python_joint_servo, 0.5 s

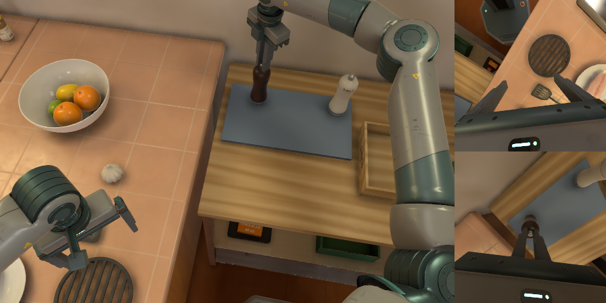R joints 109 40 -117 62 -71 84 109, 737 -418 191, 0 0 -100, -100 1 0, 17. L joints 105 45 -84 122 -72 98 -101, 482 201 258, 0 0 -100, 0 100 0, 128. Torso joints 679. Base. Camera 183 100 988, 40 -28 -87, -56 -83 1
right.servo_j([1.906, 0.698, -2.043, 1.091, -1.235, 1.467, 1.896])
right.gripper.move(0.017)
left.servo_j([1.835, 0.788, -1.473, 2.134, -1.260, 1.708, -1.765])
left.gripper.move(0.128)
torso.move(0.679)
base.move(0.000, 0.000, 0.000)

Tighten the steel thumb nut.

right.servo_j([1.891, 0.706, -2.005, 1.094, -1.260, 1.483, 1.542])
right.gripper.move(0.000)
left.servo_j([1.835, 0.788, -1.472, 2.136, -1.259, 1.708, -1.764])
